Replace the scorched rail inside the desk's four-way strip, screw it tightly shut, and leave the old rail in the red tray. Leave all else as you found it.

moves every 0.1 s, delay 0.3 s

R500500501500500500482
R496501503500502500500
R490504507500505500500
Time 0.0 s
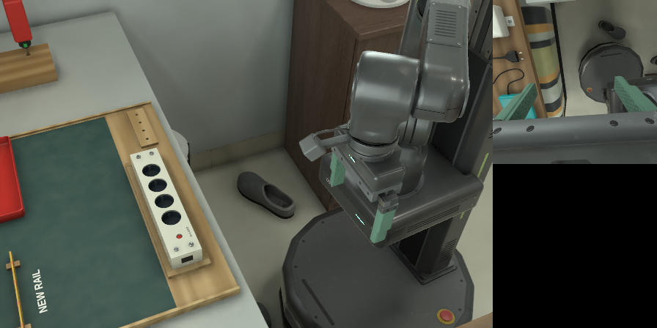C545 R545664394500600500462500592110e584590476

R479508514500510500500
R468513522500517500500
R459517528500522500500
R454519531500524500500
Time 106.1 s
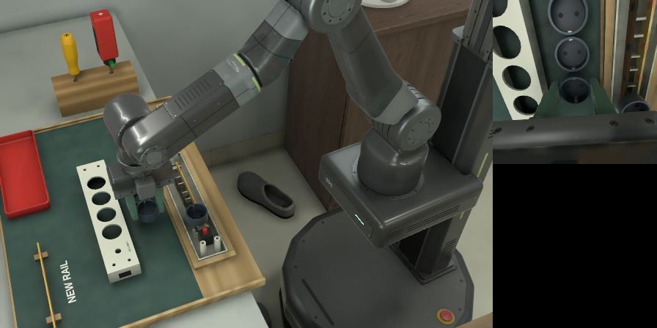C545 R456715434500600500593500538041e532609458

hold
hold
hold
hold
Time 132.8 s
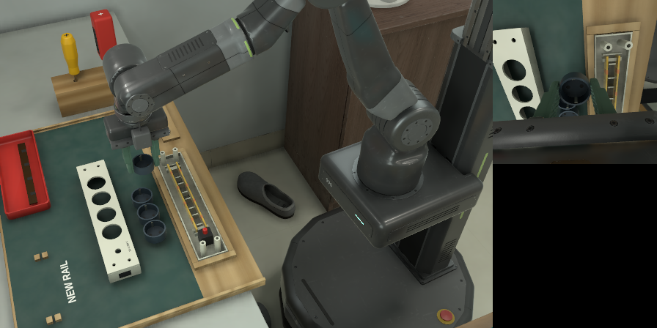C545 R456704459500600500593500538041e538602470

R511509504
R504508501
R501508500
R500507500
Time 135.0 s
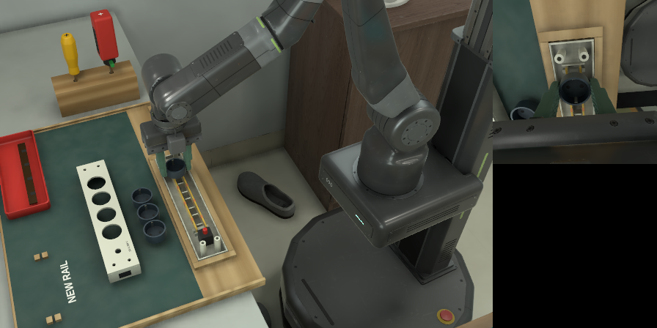C545 R467714463500600500593500538041e541600472

hold
hold
hold
R501499500500500500513
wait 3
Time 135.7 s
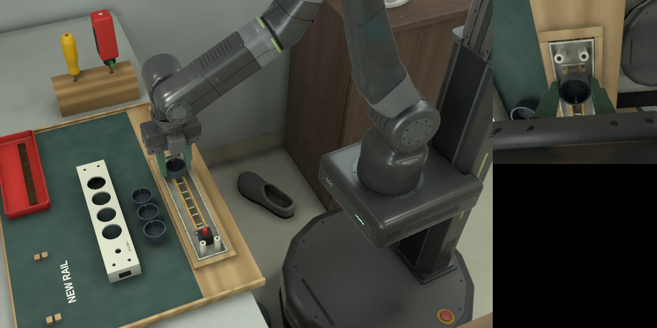C545 R467714463500600500593500538041e541600472

hold
hold
R501497501
R501491501
R499483498
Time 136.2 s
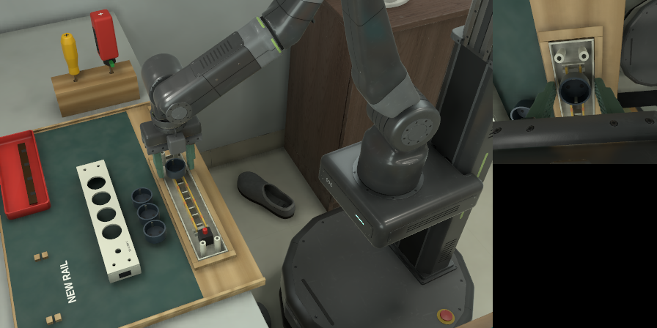C545 R467714463500600500593500538054e541600472

R495477493
R489477485
R478486472
R471498464
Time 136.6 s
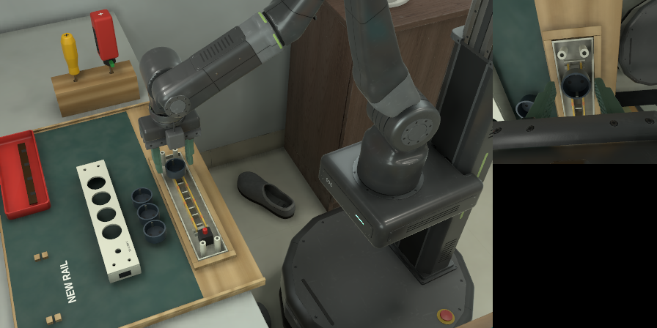C545 R467709462500600500593500538054e543600472

R472506465
R479510474
R490513486
R497513495
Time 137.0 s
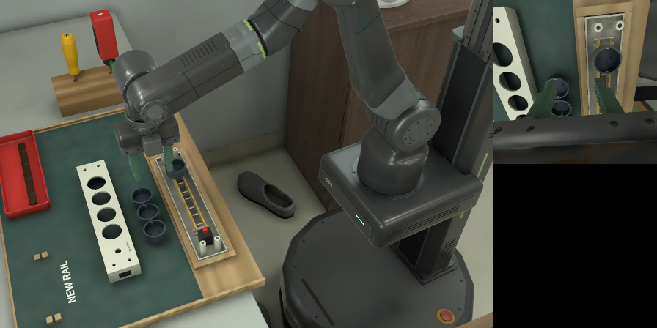C545 R456705450500600500593500538054e538603468

hold
hold
hold
hold
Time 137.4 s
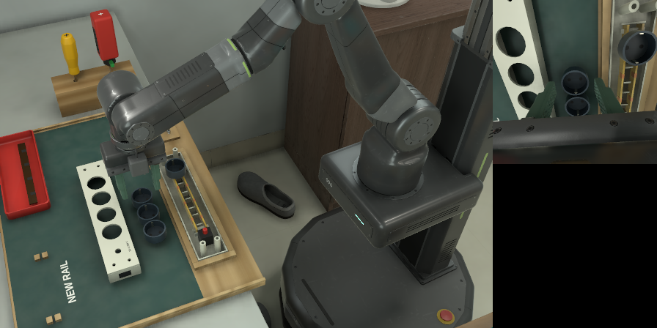C545 R452711445500600500593500538054e531608463

R501506500
R501511500
R501513500
R501512500
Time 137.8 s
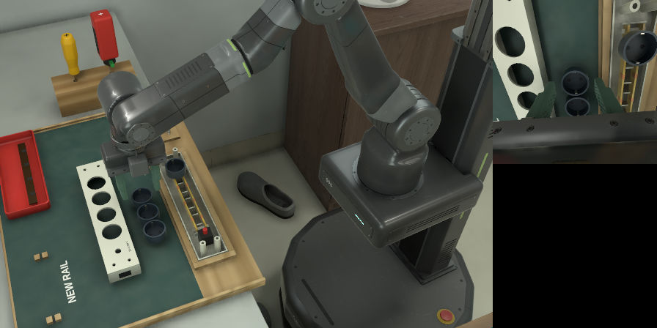C545 R452711445500600500593500538054e531608463

R501508500
hold
hold
R501499500500500500479
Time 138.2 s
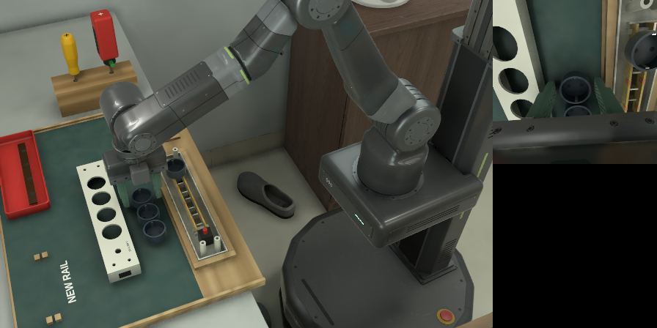C545 R452717445500600500593500538054e529610462

hold
hold
hold
hold
hold
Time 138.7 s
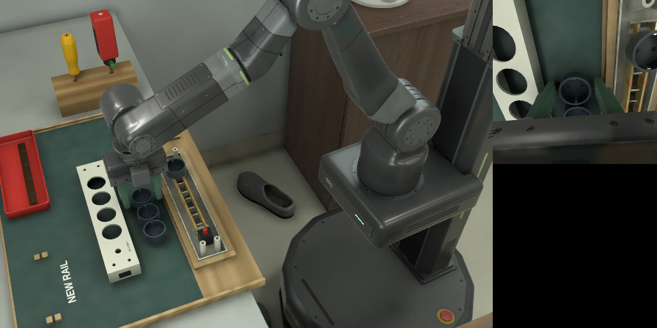C545 R452717444500600500593500538042e529610462

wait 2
R500492501
R500484501
R501478500
R503477501500500500490
R511479505
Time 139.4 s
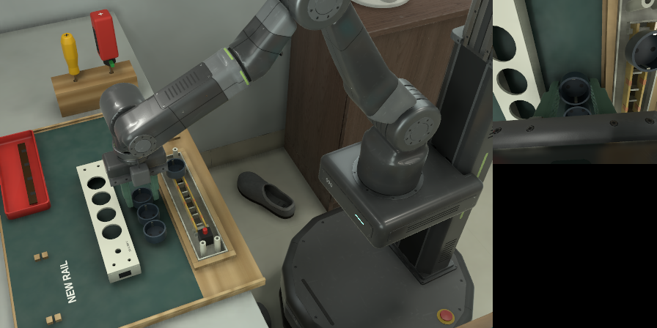C545 R452716445500600500593500538041e529609462

R522483509
R535489514
R542495518
R535502515
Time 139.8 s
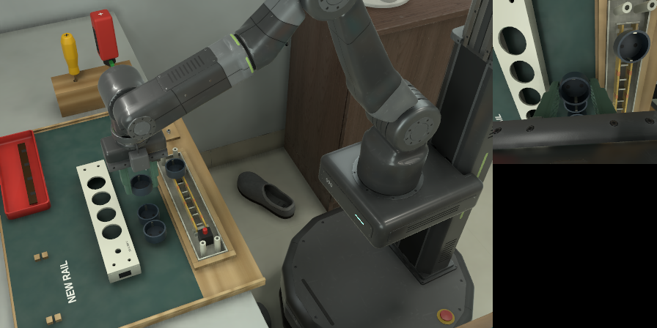C545 R455706446500600500593500538041e537604465

R522507509500500500500
R510510504
R504508502
R501508501
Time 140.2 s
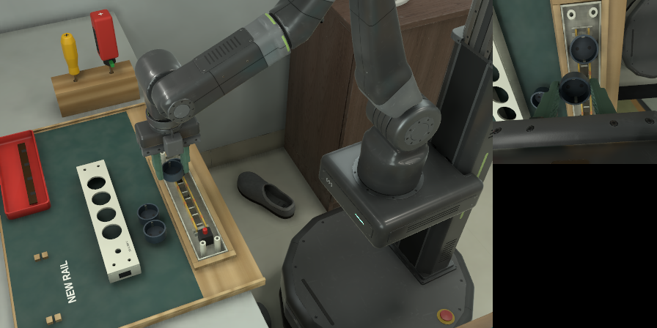C545 R469704452500600500593500538041e547598469

R501507500
R501507500
R501506500
hold
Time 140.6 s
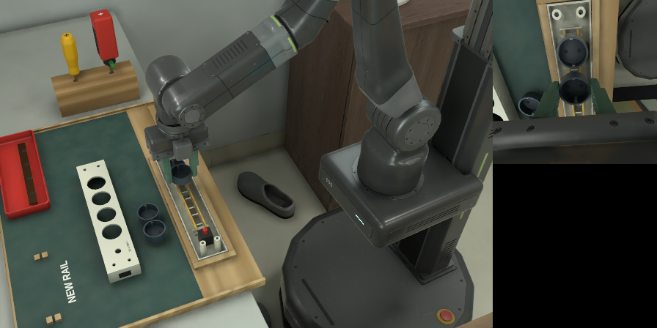C545 R471709453500600500593500538041e546599469

hold
hold
R501500501
hold
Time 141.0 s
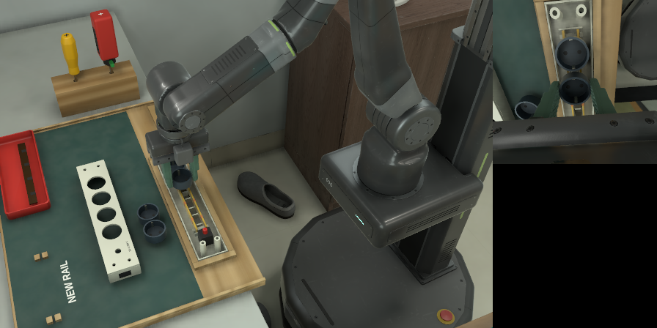C545 R471711452500600500593500538041e546599469

R501501500
R501503500
R501505500
R501505501
R501504501
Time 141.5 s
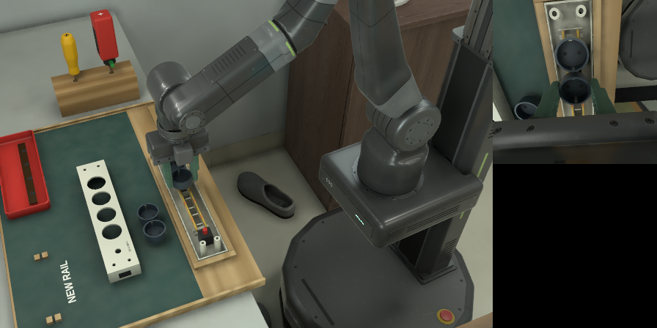C545 R471712452500600500593500538041e545599469

R501504500
R501503500
hold
R501499500
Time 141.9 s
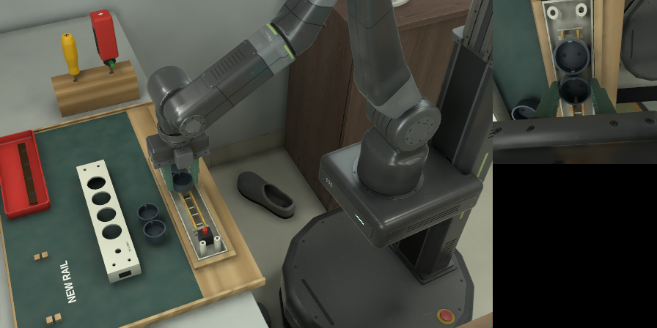C545 R471714453500600500593500538041e544600468

hold
hold
hold
hold
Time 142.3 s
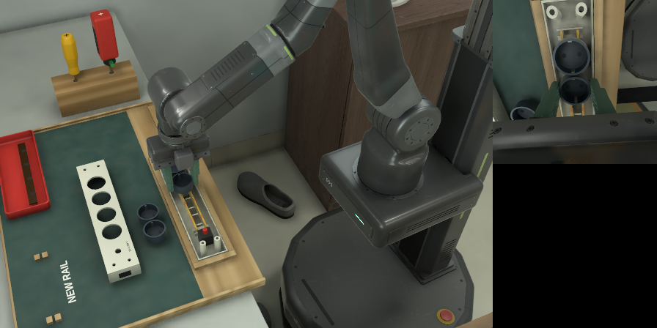C545 R472714453500600500593500538041e544600468

hold
R500499501500500500513
hold
R501500500
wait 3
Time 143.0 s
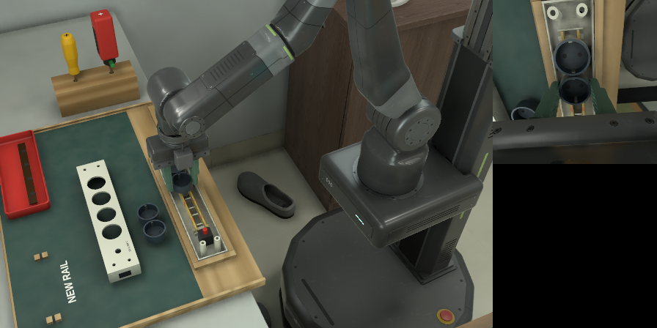C545 R471714453500600500593500538054e544600468

R501495501
R501488501
R499480498
R495475492
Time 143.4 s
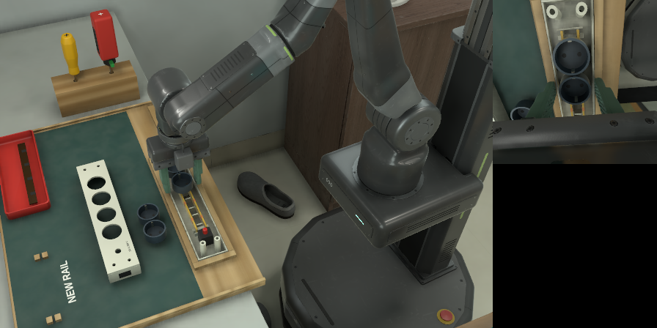C545 R471714453500600500593500538054e544600468

R486479482500500500503
R475490470
R471501464
R473507466
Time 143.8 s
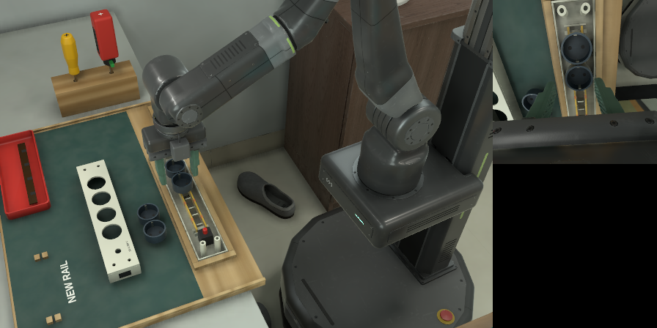C545 R470705450500600500593500538054e547599469

R481511476
R491514488
R498512497
hold
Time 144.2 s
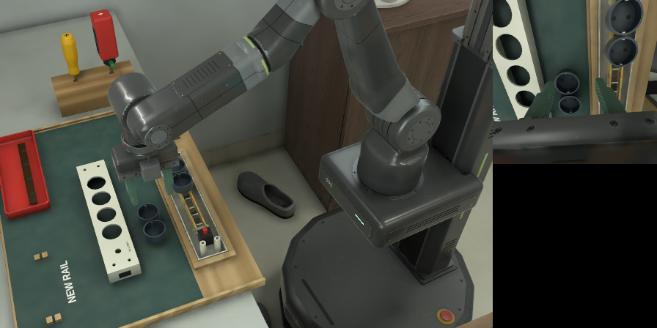C545 R457707435500600500593500538057e536606460

hold
hold
R501506500
R501512499
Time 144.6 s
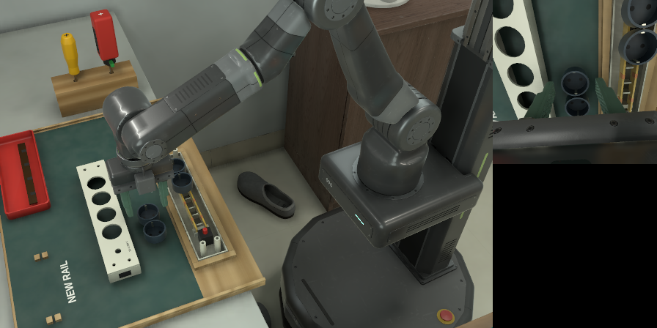C545 R456710434500600500593500538057e534608458

R501514499
R501512500
R501507501
hold
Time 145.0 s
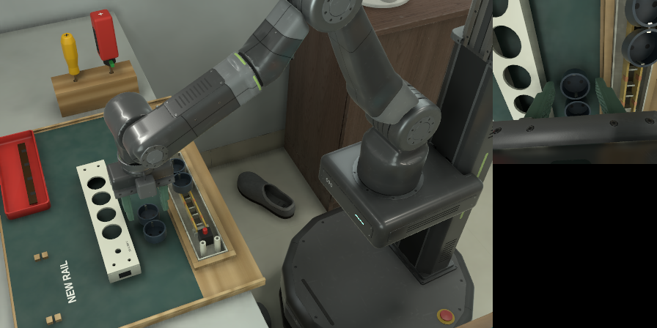C545 R456715434500600500593500538057e532609458

hold
R500499500500500500476
hold
hold
hold
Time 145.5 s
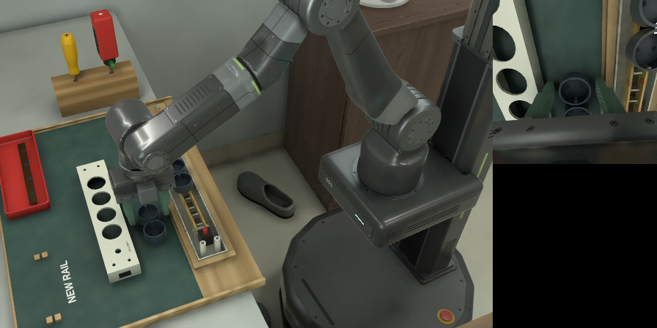C545 R456717434500600500593500538057e532609457

hold
hold
hold
hold
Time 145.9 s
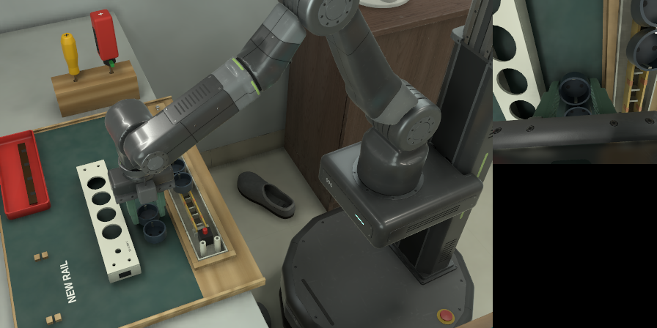C545 R456717434500600500593500538041e532609457

R501493500
R501485500
R501478501
R503476502
R511478505
R522483509
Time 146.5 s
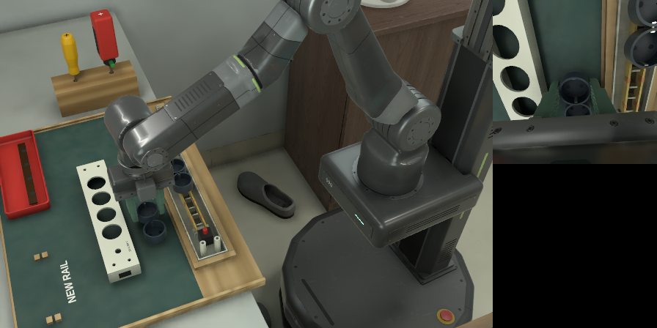C545 R456713434500600500593500538041e534608458

R535489515
R541494518
R534501515
R522507510
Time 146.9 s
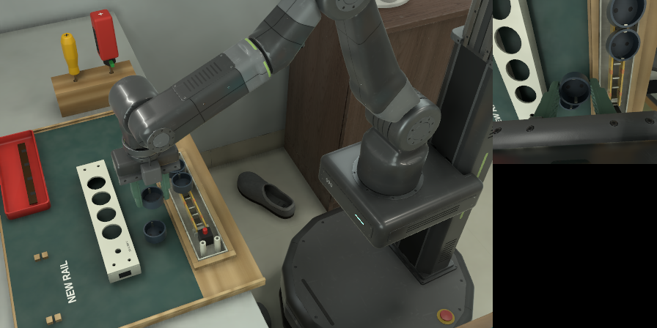C545 R463704437500600500593500538041e543602463

R511509505
R504508502
R501508500
R500508500
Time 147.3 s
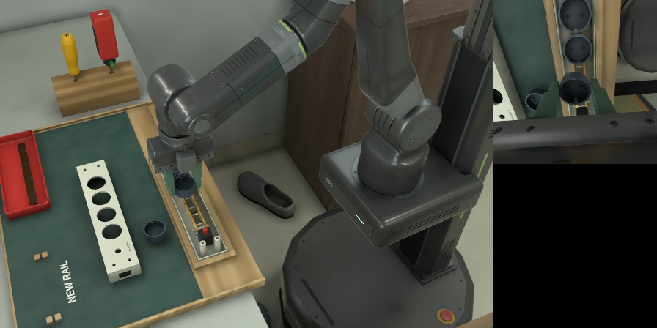C545 R475706442500600500593500538041e550598466

R501507500
R501506501
hold
hold
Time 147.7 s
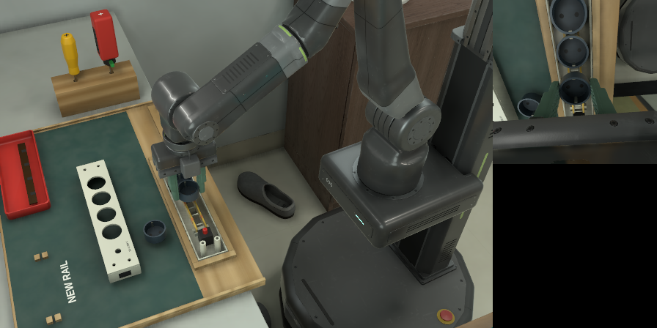C545 R475709442500600500593500538041e549599466

hold
R501500500
hold
R501502500
R501503501
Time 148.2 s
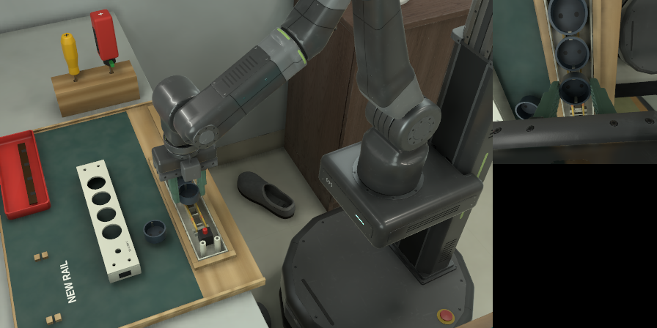C545 R476711442500600500593500538041e548599465

R501504501
R501505500
R501505500
R501504501
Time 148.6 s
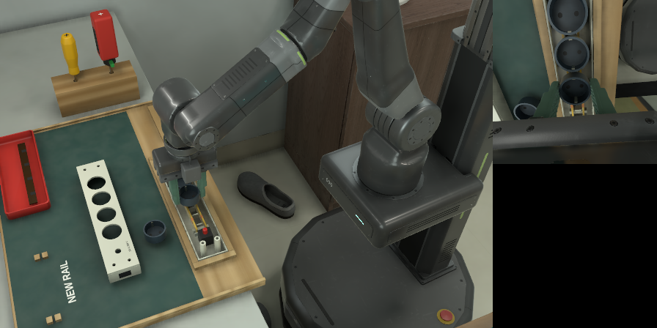C545 R476712442500600500593500538041e547599465

R501503501
hold
hold
R501499500
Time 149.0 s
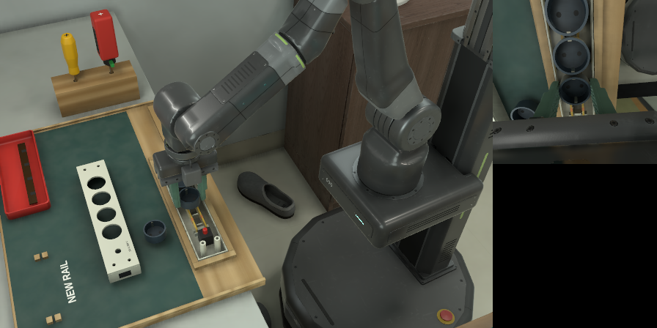C545 R476714442500600500593500538041e546600464

hold
hold
hold
R500499501500500500513
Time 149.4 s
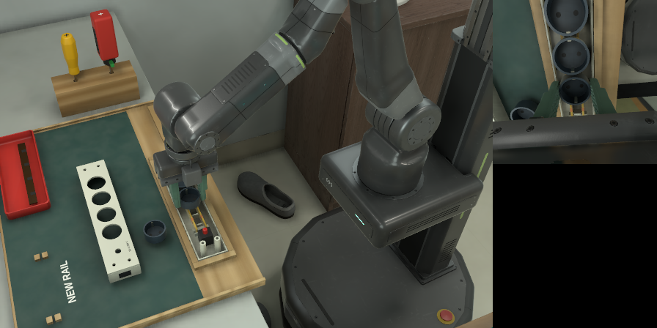C545 R476714442500600500593500538041e546600464

hold
hold
R501500500
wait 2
R501496500
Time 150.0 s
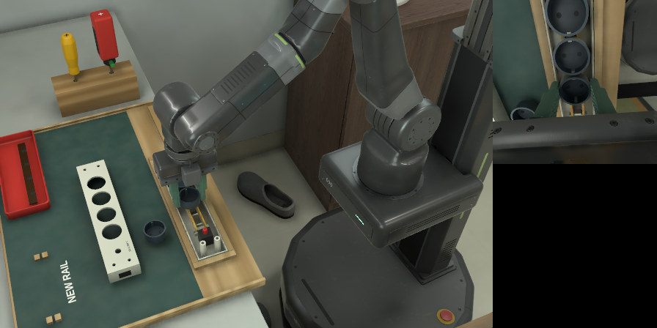C545 R476714442500600500593500538046e546600464

R501490500
R499483498
R495477494
R488478485
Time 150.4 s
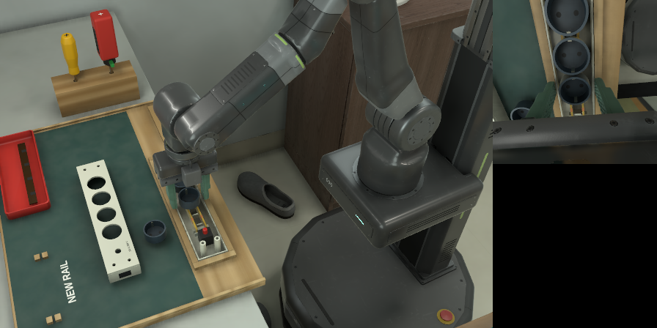C545 R476714442500600500593500538054e546600464

R478487472
R471498465
R472505466
R479510474499500501500
